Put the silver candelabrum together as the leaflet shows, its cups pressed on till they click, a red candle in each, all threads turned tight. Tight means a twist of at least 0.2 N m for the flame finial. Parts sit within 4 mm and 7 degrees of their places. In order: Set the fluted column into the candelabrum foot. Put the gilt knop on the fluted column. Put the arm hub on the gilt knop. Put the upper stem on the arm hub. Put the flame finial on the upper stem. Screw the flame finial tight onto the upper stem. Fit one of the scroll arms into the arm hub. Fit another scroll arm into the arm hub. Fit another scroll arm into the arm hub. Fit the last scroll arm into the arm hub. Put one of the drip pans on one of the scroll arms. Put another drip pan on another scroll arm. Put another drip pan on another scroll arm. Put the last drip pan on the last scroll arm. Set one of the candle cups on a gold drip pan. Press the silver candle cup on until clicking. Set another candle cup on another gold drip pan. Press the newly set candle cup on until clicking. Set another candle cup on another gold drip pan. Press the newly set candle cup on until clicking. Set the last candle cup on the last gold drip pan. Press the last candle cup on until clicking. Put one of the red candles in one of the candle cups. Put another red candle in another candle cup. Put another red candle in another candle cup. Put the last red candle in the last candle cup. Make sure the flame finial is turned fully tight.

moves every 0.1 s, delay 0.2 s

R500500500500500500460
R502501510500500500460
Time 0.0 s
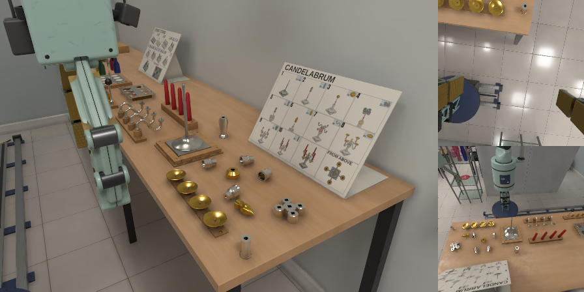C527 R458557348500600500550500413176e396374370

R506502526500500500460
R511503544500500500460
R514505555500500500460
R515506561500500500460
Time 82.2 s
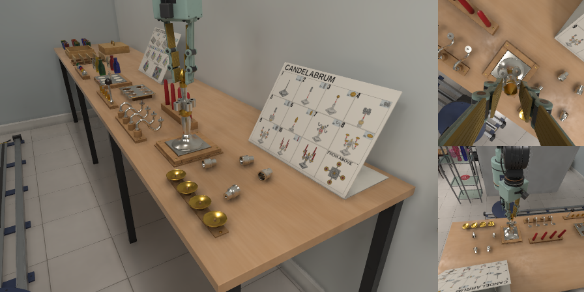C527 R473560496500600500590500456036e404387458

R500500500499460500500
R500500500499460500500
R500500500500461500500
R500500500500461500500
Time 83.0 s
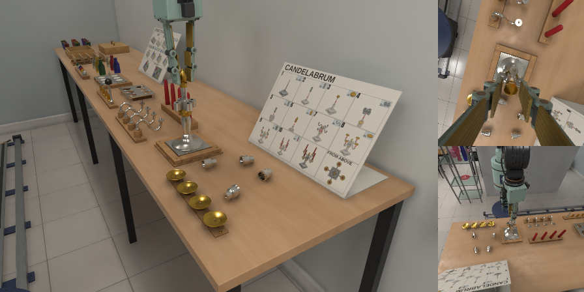C527 R473561496500600500574500568036e404388459

R500500500500534500500
R500500500500539500500
R500500500500540500500
R500500500500539500500
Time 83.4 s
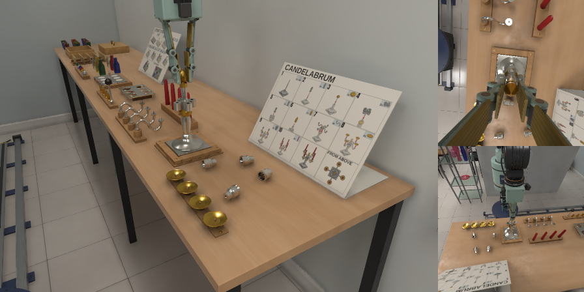C527 R473560496500600500591500540025e404388459

R500500500500539500500
R500500500500539500500
R500500500500539500500
R501500500500539500500
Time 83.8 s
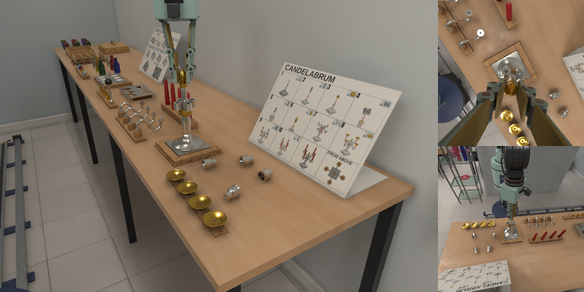C527 R473561496500600500598500480025e404388459

R501500500500539500500
R501500500500539500500
R501500500500539500500
R501500500500539499500
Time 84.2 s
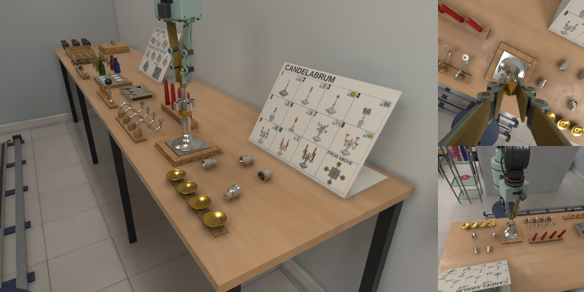C527 R473561496500600500569500428025e404388459

R501500500500539499500
R501500500500539500500
R501500500500538500500
R501500500500538500500
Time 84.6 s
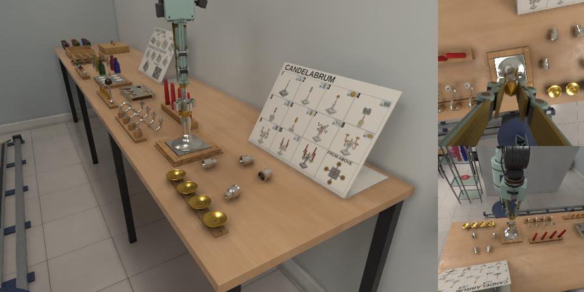C527 R473561496500600500516500401025e404388459

R501500500500539500500
R501500500500537500500
R501500500500534500500
R501500500500524500500
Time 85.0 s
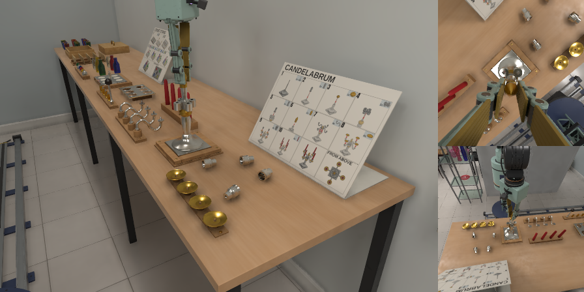C527 R473561496500600500457500410025e404388459

R501500499500510500500
hold
hold
R501500500500505500500
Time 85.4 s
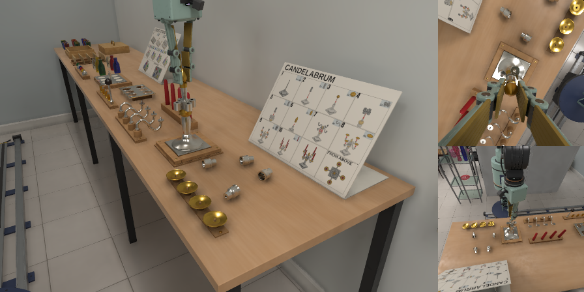C527 R473561496500600500433500426025e404388458

R501500500500511500500
R501500499500515499500
R501500499500517499500
R501500499500517500500
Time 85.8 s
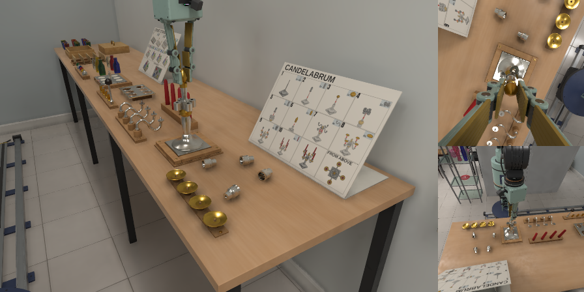C527 R473561496500600500427500432025e404388458

R501500500500517500500
R501500499500518500500
R501500499500517500500
R501500499500513500500
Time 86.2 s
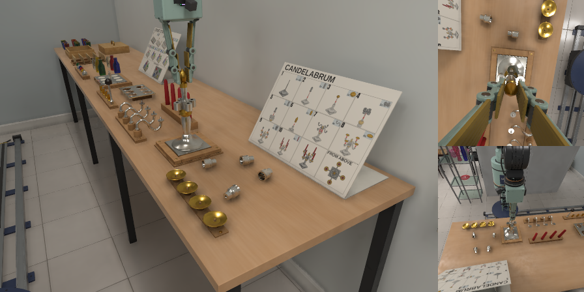C527 R473561496500600500411500453025e404388459

R500500499500508500500
R500500499500506500500
R501500499500506500500
R501500499500506500500
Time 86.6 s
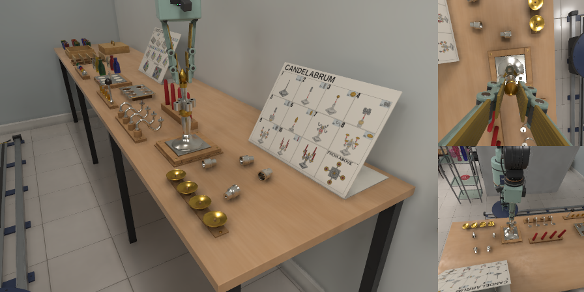C527 R473561496500600500404500473025e404388458

R501500499500506500500
R500500499500506500500
R500500499500506500500
R500500499500506500500
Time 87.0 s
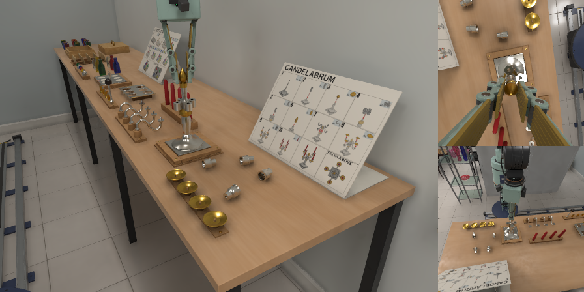C527 R473561496500600500402500482025e404388458

R501500499500506500500
R501500499500506500500
R500500499500507500500
R500500499500511500500
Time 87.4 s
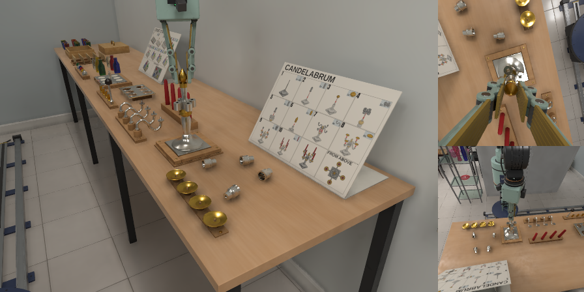C527 R473561496500600500400500492025e404388458

R500500499500516500500
R500500500500518500500
R500500500499518500500
R501500500499514500500
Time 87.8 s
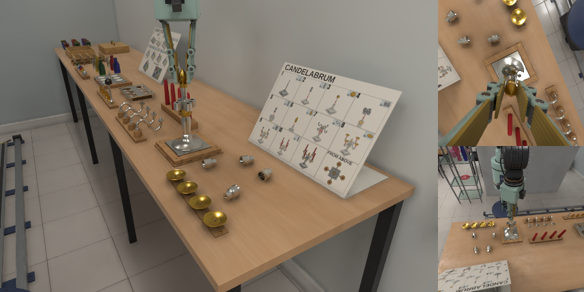C527 R473561496500600500401500511025e404388458

R501500500500509500500
R501500500500507499500
R500500500500498500500
hold
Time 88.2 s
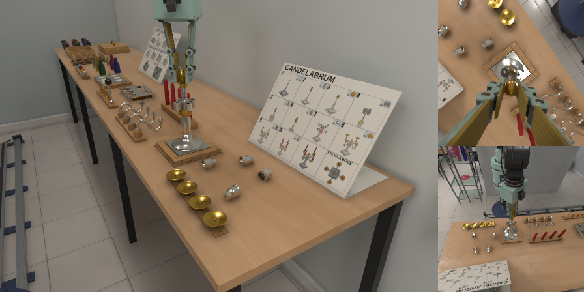C527 R473561496500600500404500528025e404388459

hold
hold
hold
R500500500500506500500
R500500500500512500500
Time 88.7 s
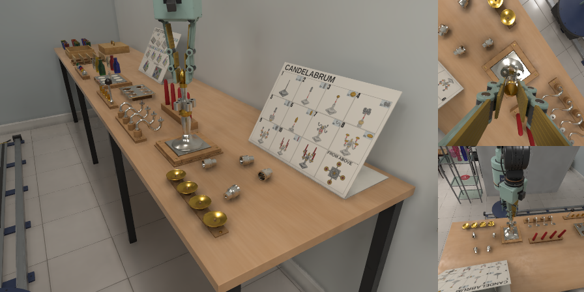C527 R473561496499600500403500526025e404388459

R500500500500510500500
hold
hold
R500500500500501500521
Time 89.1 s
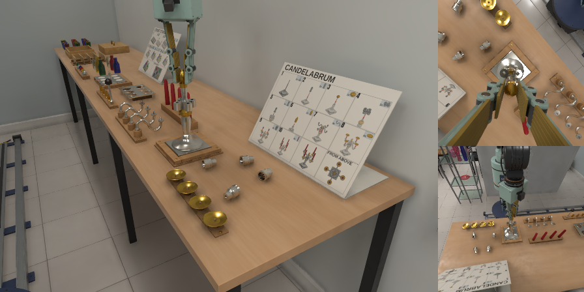C527 R473561496499600500407500536025e404388459

hold
hold
hold
hold
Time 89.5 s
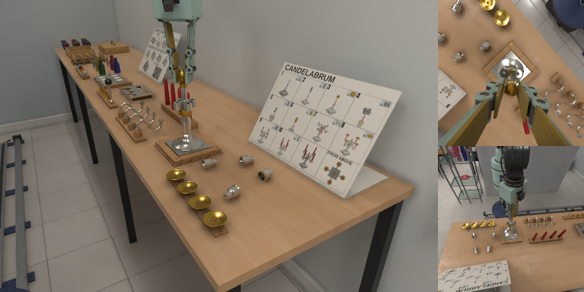C527 R473561496499600500407500537034e404388459

hold
R501490511500493500500
R502482524500485500500
R500487538500476500500
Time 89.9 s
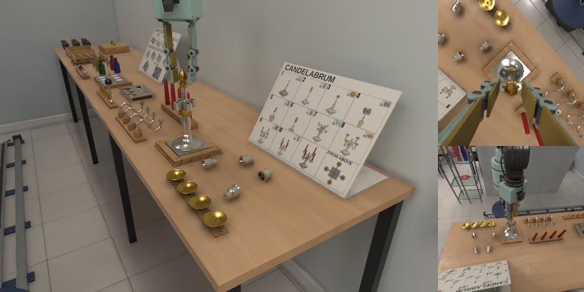C527 R473560496499600500407499536046e404388459

R498500548500467500500
R494510548501463500500
R490514541501463500488
R486517533502463500500
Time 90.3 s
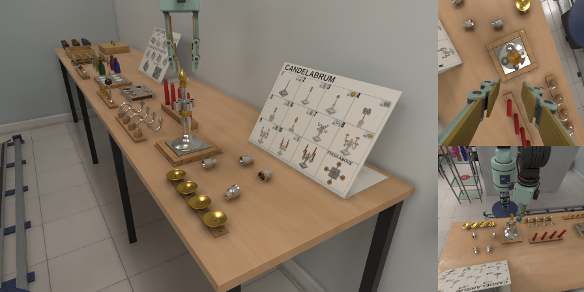C527 R473557514499600499400499495046e402390466

R483521529502463500500
R479522521502463500500
R476523516502463501500
R474523510502463501500
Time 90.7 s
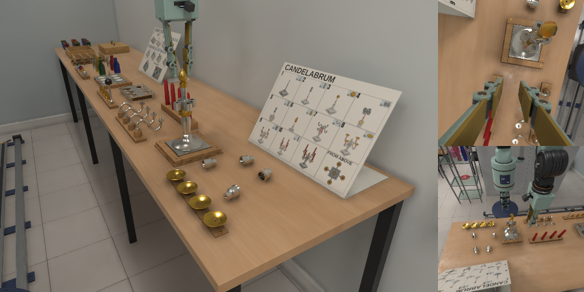C527 R466565528499600499419499442034e401396477

R473522505502463501500
R471523500502463501500
R469524496501463502500
R467524492500463502500
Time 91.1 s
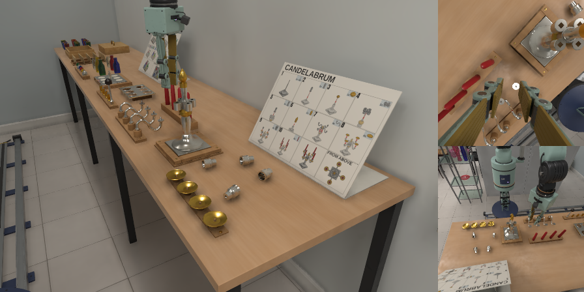C527 R455575532498600500464499407034e399399483

R467525488500464501500
R465527483500466501500
R465529481500468502500
R473526484500477502500
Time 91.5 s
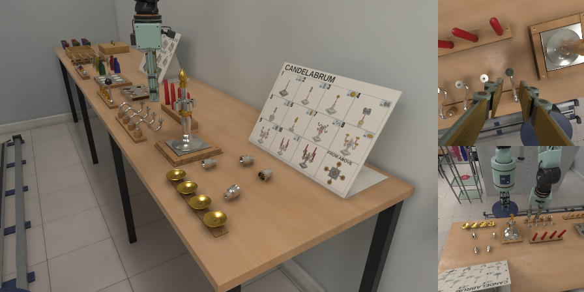C527 R440586528497600499520499402034e398401488

R484521489500487501500
R493512494499495501500
R498504499499499501500
hold
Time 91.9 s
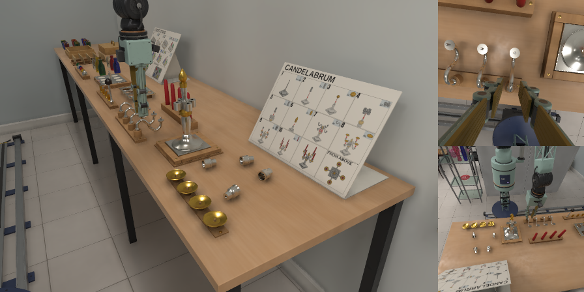C527 R430597522497600498549500413034e398404491

hold
R501511500
R501522499500499500500
R501523500
